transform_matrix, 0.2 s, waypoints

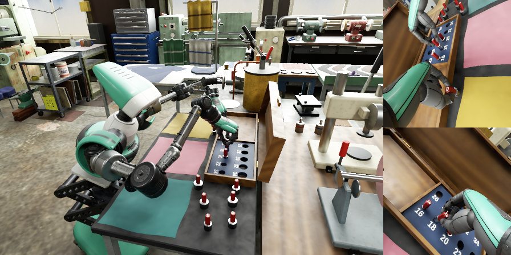R 632 -63 71, 1 7 -100, 98 21 3, 1, tips 15 36 124, 23 58 126, 5 46 121, -10 43 56, -22 41 51. L 563 114 49, -1 0 -100, -47 88 1, 9, tips 15 -30 125, 16 -64 126, 6 -43 74, -10 -40 66, -21 -39 60. Base. Camera 643 -932 606, -16 87 -47, 99 16 -3
right matrix: -0.212 0.977 0.010 0.632 0.975 0.210 0.074 -0.063 0.070 0.025 -0.997 0.071; gripper: 0.001; thumb: 0.015 0.036 0.124; index: 0.023 0.058 0.126; middle: 0.005 0.046 0.121; ring: -0.010 0.043 0.056; little: -0.022 0.041 0.051
left matrix: -0.882 -0.471 -0.011 0.563 -0.471 0.882 0.002 0.114 0.009 0.007 -1.000 0.049; gripper: 0.009; thumb: 0.015 -0.030 0.125; index: 0.016 -0.064 0.126; middle: 0.006 -0.043 0.074; ring: -0.010 -0.040 0.066; little: -0.021 -0.039 0.060
base: 0.000 0.000 0.000

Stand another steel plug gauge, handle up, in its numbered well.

right matrix: -0.212 0.977 0.011 0.632 0.975 0.211 0.074 -0.063 0.070 0.026 -0.997 0.069; gripper: 0.000; thumb: 0.019 0.048 0.120; index: 0.021 0.046 0.121; middle: 0.005 0.045 0.121; ring: -0.010 0.044 0.055; little: -0.021 0.041 0.051
left matrix: -0.882 -0.470 -0.010 0.563 -0.471 0.882 0.002 0.114 0.008 0.007 -1.000 0.049; gripper: 0.001; thumb: 0.015 -0.035 0.125; index: 0.016 -0.057 0.126; ring: -0.010 -0.040 0.067
